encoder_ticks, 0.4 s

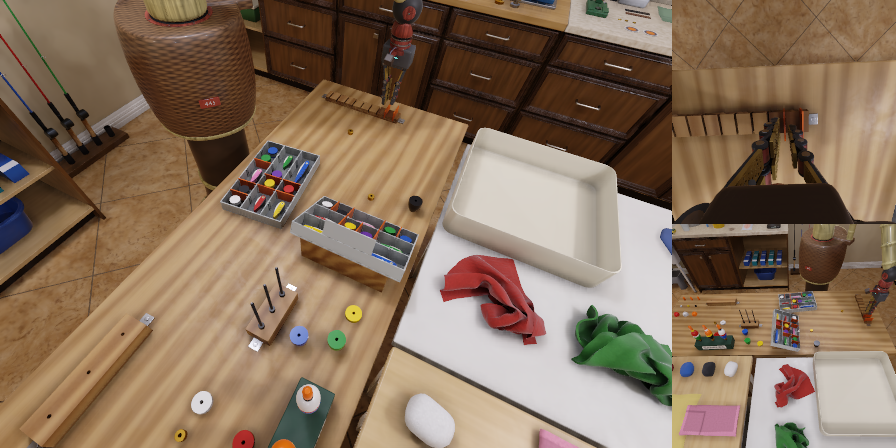R joints -64 42 35 69 0 34 -64, 318 584 76, 0 0 -100, 79 62 0, 13. Torso joints 419. Base. Camera 1139 -46 707, -52 29 -81, 43 90 5
1322,2525,2448,2830,2047,2433,1315,13,419,0,0,2048

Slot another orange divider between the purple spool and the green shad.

1323,2524,2449,2832,2047,2430,1315,13,419,0,0,2048
